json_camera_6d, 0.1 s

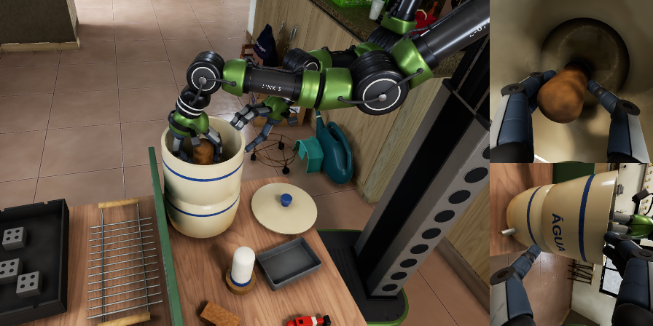R -1 -74 921, -74 65 -15, -27 -50 -82, 96, tips 0 -57 146, 12 56 146, -12 56 146. L -108 -14 864, 17 69 71, -96 28 -4, 45, tips 0 32 147, 12 -30 148, -12 -31 148. Base. Camera 806, 10 -74 -67
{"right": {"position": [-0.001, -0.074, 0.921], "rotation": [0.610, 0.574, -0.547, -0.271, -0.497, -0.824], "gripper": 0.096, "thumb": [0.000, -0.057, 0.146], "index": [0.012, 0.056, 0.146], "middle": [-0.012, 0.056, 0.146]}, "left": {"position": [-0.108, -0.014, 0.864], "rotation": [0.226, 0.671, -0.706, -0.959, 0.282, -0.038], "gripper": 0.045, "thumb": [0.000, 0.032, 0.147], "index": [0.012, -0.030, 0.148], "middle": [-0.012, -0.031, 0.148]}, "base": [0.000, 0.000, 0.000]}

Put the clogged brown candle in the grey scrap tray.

{"right": {"position": [0.000, -0.063, 0.934], "rotation": [0.610, 0.573, -0.547, -0.311, -0.462, -0.831], "gripper": 0.081, "thumb": [0.000, -0.057, 0.145], "index": [0.012, 0.027, 0.146], "middle": [-0.012, 0.028, 0.146]}, "left": {"position": [-0.109, -0.011, 0.864], "rotation": [0.693, 0.533, -0.485, -0.714, 0.603, -0.356], "gripper": 0.028, "thumb": [0.000, 0.002, 0.134], "index": [0.012, -0.007, 0.140], "middle": [-0.012, -0.008, 0.140]}, "base": [0.000, 0.000, 0.000]}
